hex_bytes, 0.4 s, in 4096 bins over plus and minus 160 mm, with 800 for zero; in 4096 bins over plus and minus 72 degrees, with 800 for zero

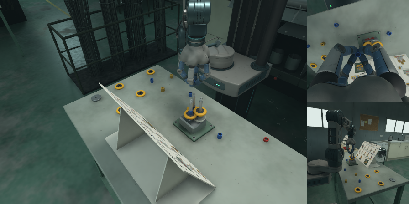R 127 474 667, 0 100 0, -35 0 -94, 14, tips 0 -16 157, 16 0 157, 0 17 157, -17 0 157. Base. Camera 1503, -4 65 76, 100 6 0

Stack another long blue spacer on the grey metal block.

A00AF973B803802837FFF8008008007F38008008007FC7FD8028007FE800800800
